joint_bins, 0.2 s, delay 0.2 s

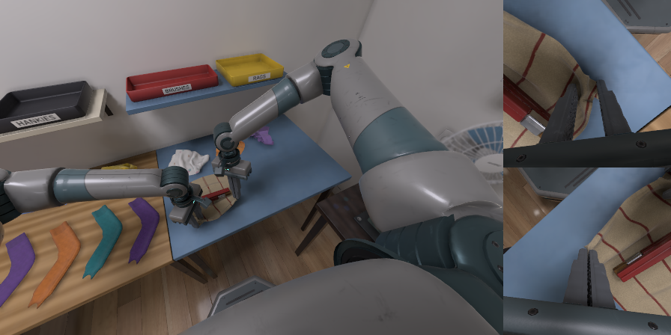R joints 100 26 -122 114 98 -63 -54, 476 -113 76, -17 0 -99, 69 71 -12, 2. L joints 82 24 -109 118 72 -74 -27, 459 60 14, 0 0 -100, -82 57 0, 29. Torso joints 708. Base. Head -23 49. Camera 128 -30 650, 60 -25 -76, -38 -92 0

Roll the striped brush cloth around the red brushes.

128 128 128 128 128 128 128 0 128 127 128 127 129 128 127 45 128 128 128 128 128 128
